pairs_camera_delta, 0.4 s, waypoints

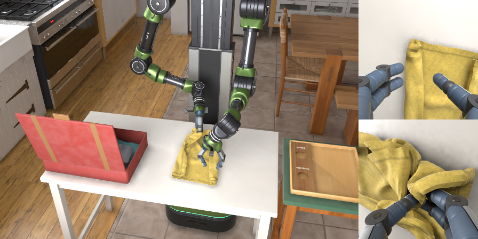R 108 67 2036, 1 99 10, 0 -10 99, 0, tips 0 -4 145, 12 3 146, -12 4 148. L 147 203 1738, 3 85 52, -98 -8 18, 42, tips 0 30 146, 12 -29 147, -12 -29 147. Base. Camera 1232, -1 -83 -56

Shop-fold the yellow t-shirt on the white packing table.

R: position x=+0 y=+0 z=+0 rotation rx=+0.0 ry=+0.0 rz=+0.0 thumb thumb_x=+0 thumb_y=+31 thumb_z=-21 index index_x=+0 index_y=-24 index_z=-14 middle middle_x=+0 middle_y=-28 middle_z=-16 | L: position x=+11 y=+56 z=+34 rotation rx=-0.2 ry=+4.6 rz=-7.6 grip=-1 thumb thumb_x=+0 thumb_y=+0 thumb_z=+0 index index_x=+0 index_y=+0 index_z=+0 middle middle_x=+0 middle_y=+0 middle_z=+0 | base forward=+0 left=+0 turn_left=+0.0
